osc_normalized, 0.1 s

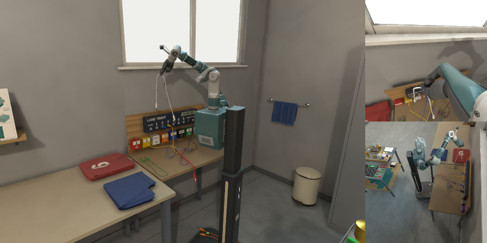R 583 -108 1469, 36 34 -87, 67 -74 -1, 0, tips 15 40 125, 22 47 124, 8 48 125, -10 43 56, -22 42 51. Base. Camera -601 1145 1556, 59 -76 -26, -79 -61 0

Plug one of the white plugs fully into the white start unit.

[-0.015, -0.009, 0.053, 0.019, -0.020, -0.009, 1.00, 0.000, 0.000, 0.000, 0.000, 0.000, 0.000, 0.000, 0.000, 0.000, 0.000, 0.000, 0.000, 0.000, 0.000, 0.000, 0.000, 0.000, 0.000]
